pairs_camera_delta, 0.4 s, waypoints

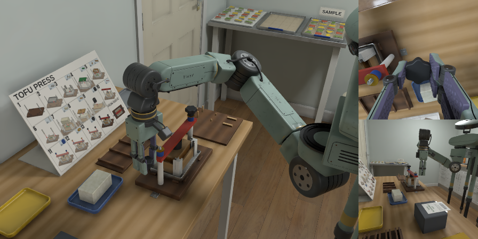R -89 114 975, -1 84 54, -66 40 -63, 35. Base. Camera 802, 1 -84 -54

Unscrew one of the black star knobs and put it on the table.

position x=-28 y=+131 z=-6 rotation rx=-0.6 ry=+18.5 rz=+11.8 grip=-9 | base forward=+0 left=+0 turn_left=+0.0
